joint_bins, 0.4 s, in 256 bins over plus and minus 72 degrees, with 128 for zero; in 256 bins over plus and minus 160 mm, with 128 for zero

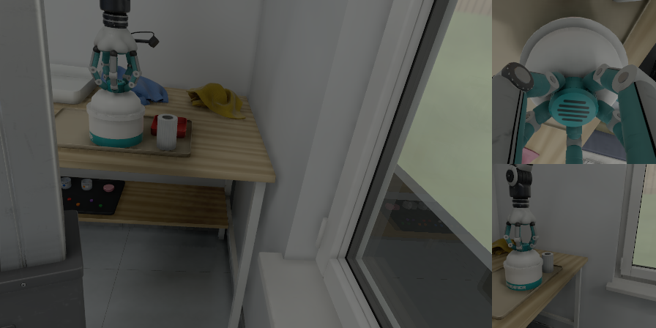R joints 32 65 95 0 20 -162, 495 -274 163, 0 0 -100, -64 77 0, 41, tips 0 -29 146, 27 -8 146, 16 23 146, -17 23 146, -28 -8 146. Torso joints 981. Base. Camera -506 -140 454, 78 -44 -44, -43 -89 15

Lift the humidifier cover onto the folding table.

128 124 131 128 129 128 41 128 128 128 128 128 128 128 128 128 128 128 128 128 128 128 128 128 128 128
